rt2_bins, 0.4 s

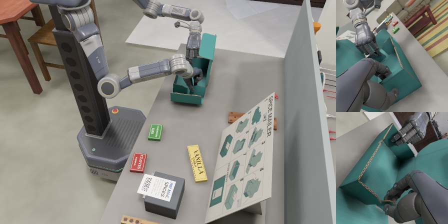R 537 -110 55, 28 -1 -96, 4 100 0, 4, tips 16 34 124, 24 51 126, 6 55 126, -10 41 66, -21 39 60. L 478 106 46, 6 -27 -96, -6 96 -27, 5, tips 17 -41 121, 23 -61 125, 6 -61 125, -10 -43 56, -22 -41 51. Base. Camera 698 -1132 942, -19 67 -72, 97 26 -1

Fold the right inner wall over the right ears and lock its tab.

0 129 134 128 128 127 122 255 131 148 119 125 117 123 127 119 122 128 128 125 128 128 127 128 128 128 128 128 128 255 128 128 128 128 128 128 128 128 128 128 128 128 128 128 128 128 128 128
